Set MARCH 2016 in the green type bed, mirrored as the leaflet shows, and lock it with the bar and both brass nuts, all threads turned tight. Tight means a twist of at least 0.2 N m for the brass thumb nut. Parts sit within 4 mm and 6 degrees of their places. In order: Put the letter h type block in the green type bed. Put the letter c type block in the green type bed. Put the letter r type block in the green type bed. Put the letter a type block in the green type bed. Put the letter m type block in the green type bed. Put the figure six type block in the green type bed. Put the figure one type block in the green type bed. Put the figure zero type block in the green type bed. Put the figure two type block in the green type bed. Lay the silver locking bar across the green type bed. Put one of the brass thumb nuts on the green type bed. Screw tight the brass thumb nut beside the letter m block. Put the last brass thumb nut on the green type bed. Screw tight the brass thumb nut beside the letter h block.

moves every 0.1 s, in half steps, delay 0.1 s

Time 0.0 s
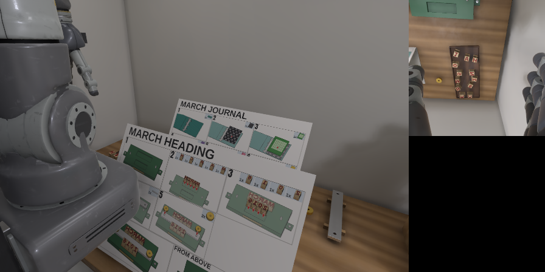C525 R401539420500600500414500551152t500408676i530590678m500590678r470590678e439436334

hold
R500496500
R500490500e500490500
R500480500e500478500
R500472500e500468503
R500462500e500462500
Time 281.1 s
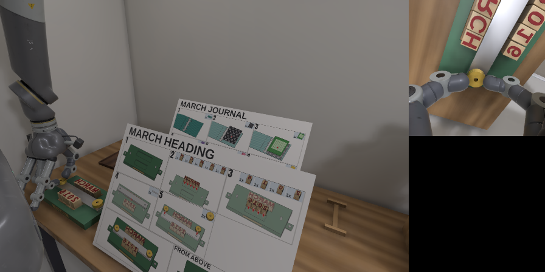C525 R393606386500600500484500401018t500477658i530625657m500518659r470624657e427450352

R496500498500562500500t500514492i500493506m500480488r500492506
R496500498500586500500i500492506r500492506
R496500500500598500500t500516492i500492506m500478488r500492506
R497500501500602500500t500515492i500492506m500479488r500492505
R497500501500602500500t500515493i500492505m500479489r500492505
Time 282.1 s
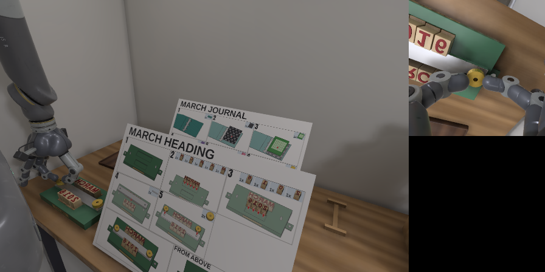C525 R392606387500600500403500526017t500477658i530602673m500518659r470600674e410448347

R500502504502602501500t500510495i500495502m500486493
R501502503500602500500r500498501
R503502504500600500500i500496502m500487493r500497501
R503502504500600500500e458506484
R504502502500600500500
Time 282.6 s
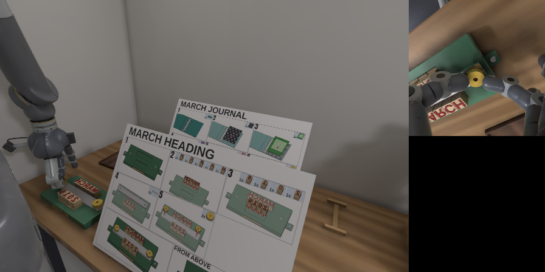C525 R392606387500600500467500594017t500477658i530596676m500518660r470595676e401449344

R504502502500602500500
R504502502500600500500t500509495i500499500
R504502500500600500500
R504502500500600500500
R504502500501588498500
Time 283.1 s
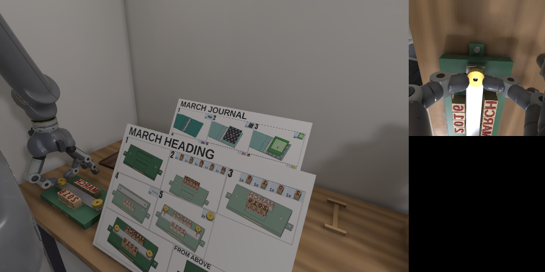C525 R393606387499600500560501580017t500477658i530594676m500518659r470594676e391451340

R503502499501570498500t500507496m500490495e459514483
R503500499500540500500t500502499m500497499
R503500499500514500500t500499500m500501500
Rt500498500m500502500
Rt500496500m500504500
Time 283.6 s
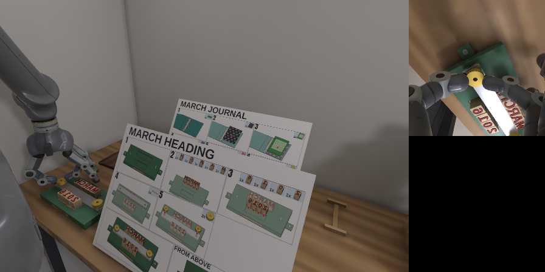C525 R393606387499600500588500547018t500477658i530594676m500518659r470594676e384453337

Rm500504500
Rt500498500i500507497m500503500r500507497
Ri500518490m500502500r500519490
Rt500501500i500520489r500523486
R500500500i500518488r500519487
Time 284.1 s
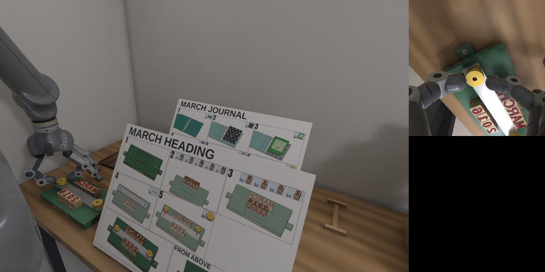C525 R393607387500600500588500547025t500473658i530606670m500522660r470607670e384453337

Ri500513490r500512491
Ri500505495r500507494
Ri500508493r500504497
R500500500500494500500i500503497r500502498
R500498500500470500500i500504497
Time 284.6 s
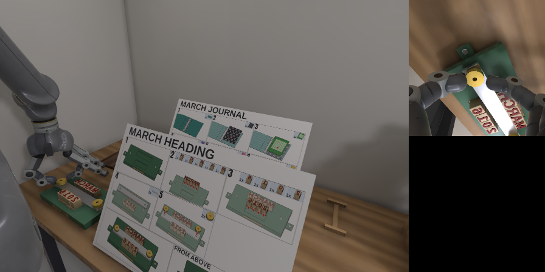C525 R393607387500600500588500548025t500474658i530620661m500523660r470623659e383453337

R500496500500442500500i500505496
R500496500500418500500i500505496
R499498502500404500500i500504496
R499498502500400500500
R498500499500402500500i500502498
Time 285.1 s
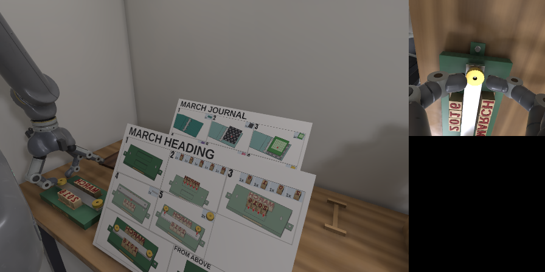C525 R393606388500600500536500593025t500474658i530623659m500523660r470625657e391450340

R498500499500402500500i500504496
R497500501500400500500e532496513
R498500499500400500500
R499500497500402500500
R499498497500402500500
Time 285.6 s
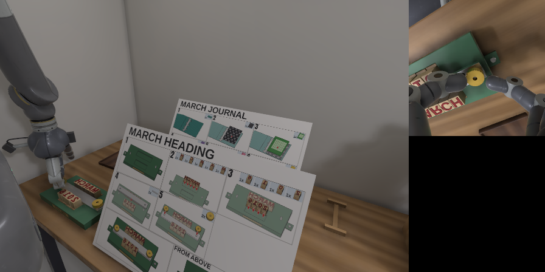C525 R392606387500600500443500582025t500474658i530622659m500523660r470625657e401448344

R499500497500402500500
R499500497500402500500
R499500497500400500500
R501500498500400500500
R501500498500402500500e528502511
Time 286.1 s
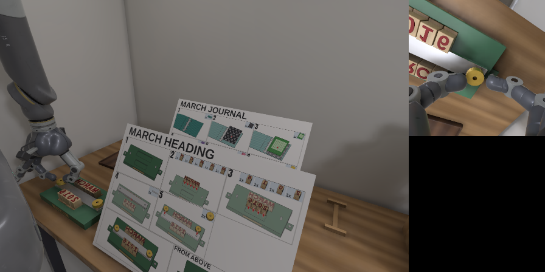C525 R392606387500600500400500499025t500474658i530622659m500523660r470625657e412448347

R501500498500402500500
R502502496500402500500
R504502497500402500500
R503502499500402500500t500504500i500503497m500496501
R500502500500414500500t500505500
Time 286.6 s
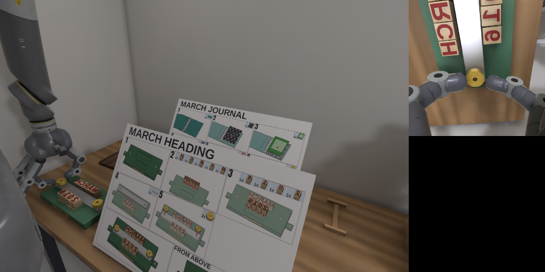C525 R392606386500600500444500417024t500475658i530622660m500523660r470625657e421449351

R501502498500430500500t500505500m500495500
R501502498500460500500t500501499i500503497m500498498r500499501
R499502497500494500500t500502498i500501499m500497497r500496504
R497502496500532500500t500504498i500499500m500495498r500494505
R496500498500562500500t500505498i500499500m500495498
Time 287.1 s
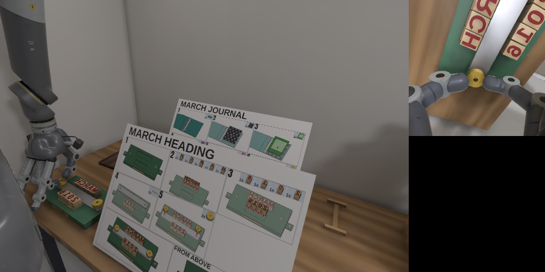C525 R393607386500600500480500402018t500477658i530620661m500518659r470623659e427451353

R498500499500584500500i500500499m500494498r500496503e465492490
R498502499500596500500t500506497i500502498m500493497r500495504
R497502501500600500500t500507497i500503498m500492497r500494504
R497500501500602500500r500495504
R497500501500602500500t500508496i500503498m500491496r500495503
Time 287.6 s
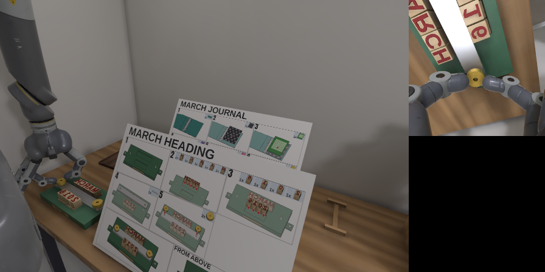C525 R392607387500600500413500450017t500477658i530614666m500518659r470614666e418449350

R499502502500602500500i500501499m500490496r500496503e460498485
R499502502500600500500t500509496i500499501m500489495r500496502
R499502502500600500500i500498501m500488495r500496503
R501502503500600500500t500510495i500497502m500488494r500495503
R501502503500600500500i500496503m500487494r500495503
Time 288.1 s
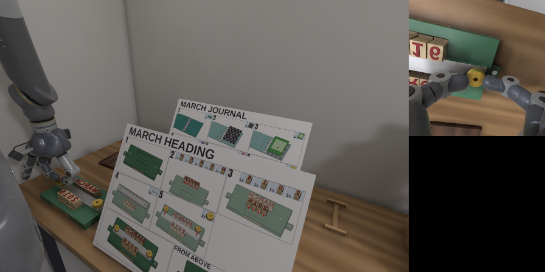C525 R392607387500600500410500544017t500477658i530614666m500518659r470608670e409449347

R501502503500600500500t500511494i500493504m500486493
R501502503500600500500i500494504r500496502
R501502503500602500500t500512494i500494503m500485492r500495503e456506485
R504502502500602500500i500493504r500494503
R504502502501600498500i500493504m500485493r500495502
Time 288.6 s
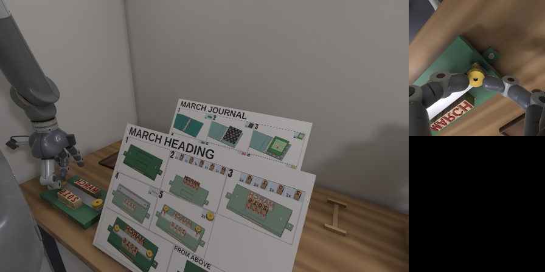C525 R392607387499600500487500599017t500477658i530605671m500518659r470601674e399449343

R504502502501600498500t500511494i500493504
R504502500500600500500r500497501
R504502500500598500500m500486493
R503502499500588500500
R503502499500572500500t500508496m500490495
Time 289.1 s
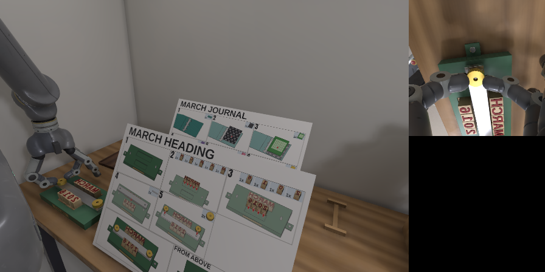C525 R393607387499600500573500569017t500477658i530598675m500518660r470595676e388451339

R503502499500540500500t500503499m500496499
R503502499500512500500t500499500i500501500m500501500r500501500
Rt500498500m500502500
Rt500496500m500504500
Rt500496500i500499500m500504500
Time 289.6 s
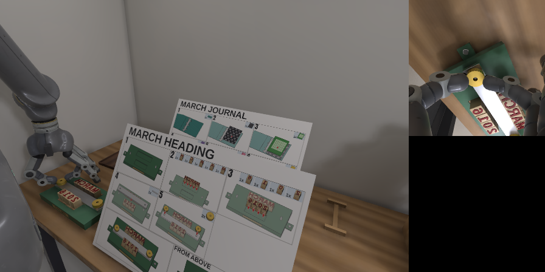C525 R393607387499600500588501548019t500476658i530599675m500519660r470596676e384453337

hold
Rt500499500i500508495m500502500r500509495
Rt500501500i500516491r500517490
Ri500516490r500519489
R500498500500496500500i500513491r500517488
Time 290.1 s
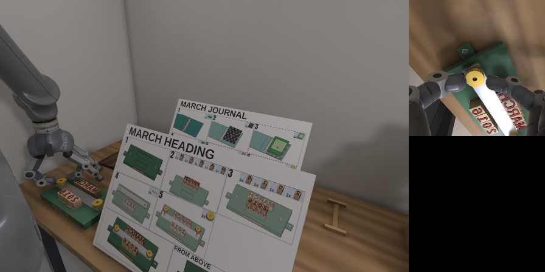C525 R393607387499600500588501548026t500474658i530610669m500523660r470608669e385453337

R499496502501472498500r500511491e503498499
R499496502501442498500i500507495r500505496
R500496500500420500500i500505496
R500498500500408500500i500505496
R499500502500404500500i500505496r500505496
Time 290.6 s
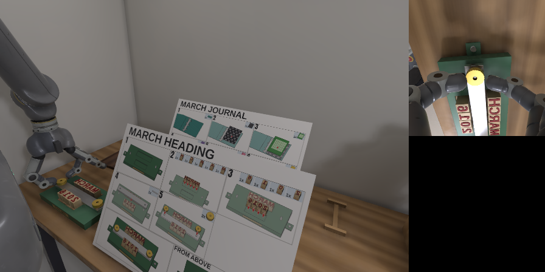C525 R393606387500600501555500584025t500474658i530620661m500523660r470620661e389451339

R497500501500402500500i500504496r500504496
R498500499500404500500
R498500499500404500500e531496514
R498500499500404500500
R498502499500406500500t500504500m500496501
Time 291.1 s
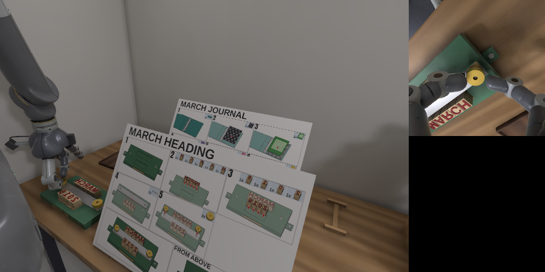C525 R392606387500600501464499593025t500474658i530624657m500523660r470624657e399449343

R500502500500416500500t500505500
R498502499500432500500t500505500m500495500
R498500499500462500500t500501499i500499501m500498498r500499501
R499502502500494500500t500506496i500495504m500491494r500495505
R499502502500530500500t500509494i500493506m500487492r500493506
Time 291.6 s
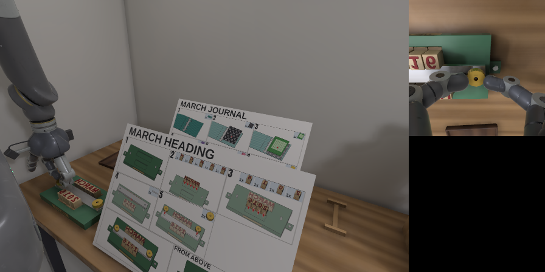C525 R392607387500600500417499556019t500476658i530624657m500519660r470624657e406448346

R501500503500560500500i500492506m500487493r500493506
R501500503500582500500t500511495i500492506m500485493r500493506
R501500503500594500500t500512494i500492506m500484492r500492506
R502500501500598500500i500492505m500483492e460506485
R504502502500598500500t500513493i500492505m500483491
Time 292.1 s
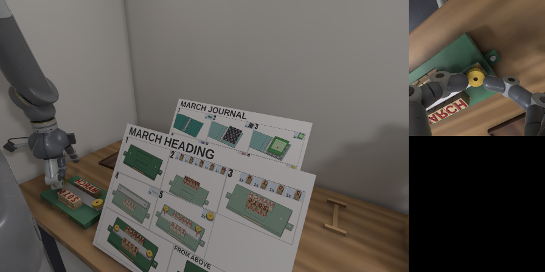C525 R392607387500600500471500596019t500477658i530612667m500519659r470613667e401449344

R504502502500598500500i500492505m500482490r500496503
R504502502500598500500t500514493i500493504m500481490r500495503
R503502499500598500500t500514492i500493504e456512481
R503502499500596500500i500493503m500480489
R503502499500584500500i500494503m500481489r500496502
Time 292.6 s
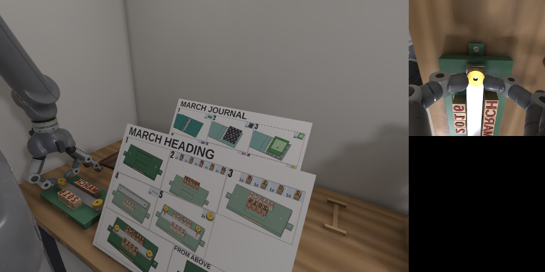C525 R393607387499600500561500579018t500476658i530601673m500518660r470606671e390451340

R503502499500568500500t500511495i500497501m500486493
R503502499501538498500t500504498i500502499m500495498r500499500
R502502501501512498500t500499500i500504498m500501500r500502499
Rt500498500m500502500
Rt500496500m500504500r500502499
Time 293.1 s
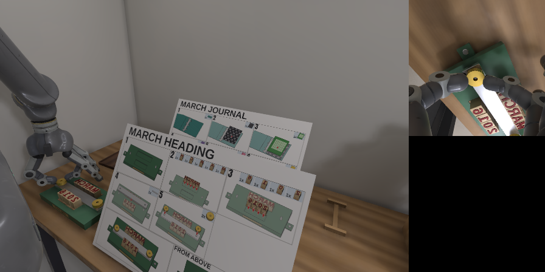C525 R393607387500600501588500547019t500476658i530599674m500518659r470605672e383453337

hold
R501500498
Rt500499500i500507496r500506497
Rt500501500i500516491m500501500r500512492
Ri500518489r500513491
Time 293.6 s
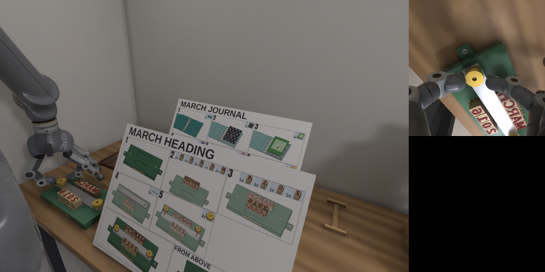C525 R393607387500600501588500548026t500473658i530604671m500522660r470610669e384453337

Rt500502500i500514490r500509493
Ri500509493r500507494
hold
R500500500500496500500i500503497r500505496
R500498500500470500500r500504496
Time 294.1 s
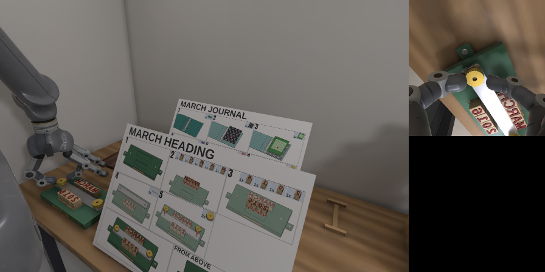C525 R393607387500600501588500548025t500474658i530623659m500523660r470621660e384453337

R500496500500442500500r500502498
R500496500500422500500i500501499r500501499
R499498502500408500500r500501499
R497498501500402500500
R497500501500404500500
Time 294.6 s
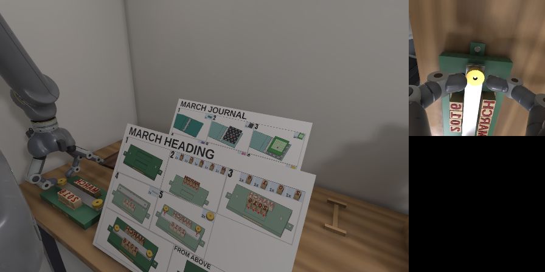C525 R393606388500600501538500593025t500474658i530624657m500523660r470624657e391450340

R498500499500404500500e529496513
R498500499500404500500
R498500499500404500500
R500502500500406500500t500504500m500496501
R500502500500416500500t500505500
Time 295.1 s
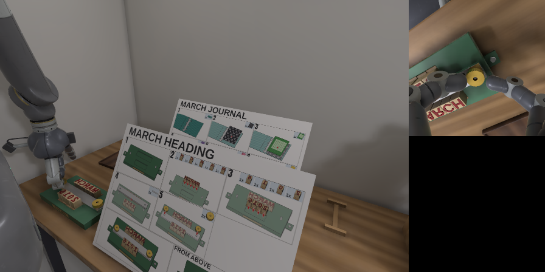C525 R392606387499600500447499585025t500475658i530624657m500523660r470625657e401449344

R498502499500432500500t500501500m500495500
R498502499500462500500t500501498m500498498r500499501
R499502502500494500500t500506497i500496504m500492495r500495504
R499500502500530500500t500503498i500494505m500497497r500493506
R499500502500560500500t500502499i500493506m500498499r500493506
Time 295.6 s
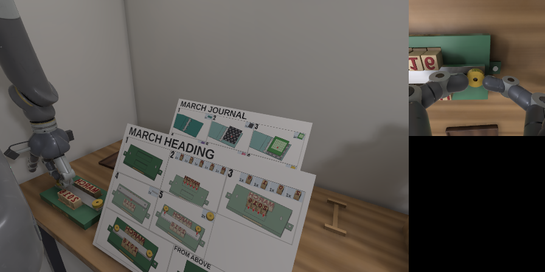C525 R392607387500600500419500559018t500477658i530623659m500518659r470622659e406449346

R501500503500582500500t500503499i500496503m500497499r500495504
R502500501500594500500t500503498i500496503r500496503
R502500501500598500500t500506498m500494498r500497502
R502500501500598500500i500496503m500493498r500497502
R502500501500596500500t500507498m500492497r500497502e458508482
